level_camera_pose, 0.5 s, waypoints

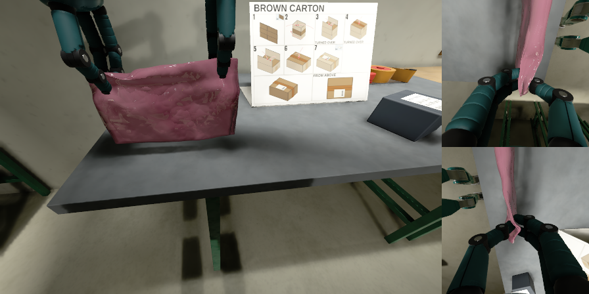R 1 64 279, -1 100 1, -12 -1 99, 0, tips 0 -8 145, 12 4 146, -12 4 146. L -184 81 266, -1 100 1, 12 1 -99, 0, tips 0 20 143, 12 5 144, -12 6 144. Base. Head -7 40. Camera 236, 0 65 76, 100 0 0
R500516320499600501488499599000t500500500i500500500m500500500 L454520316499600501512501401000t500500500i500500500m500500500 B500500500 E500500

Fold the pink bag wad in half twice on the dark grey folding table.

R511510299500600500487500599000t500524486i500481490m500480490 L464514296500600500512500401000t500481492i500514492m500514492 E501500
